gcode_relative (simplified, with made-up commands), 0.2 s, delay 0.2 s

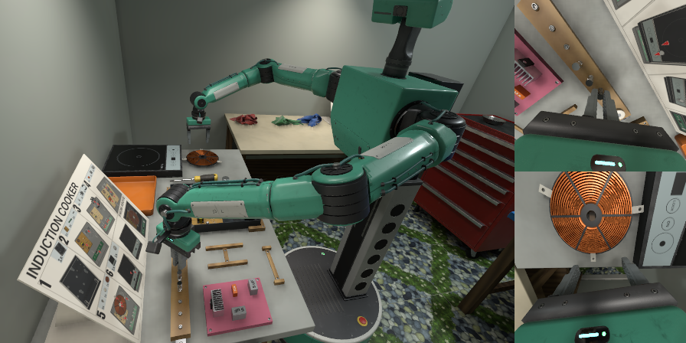R 636 -517 68, 0 0 -100, 99 17 0, 80. L 735 234 47, -1 0 -100, 71 -71 -1, 11. Base. Camera 724 764 661, -27 -82 -50, -96 25 12

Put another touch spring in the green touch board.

T2 G91 G1 X-2.0 Y-3.2 Z28.0 A0.0 B0.0 C0.0 S0.0
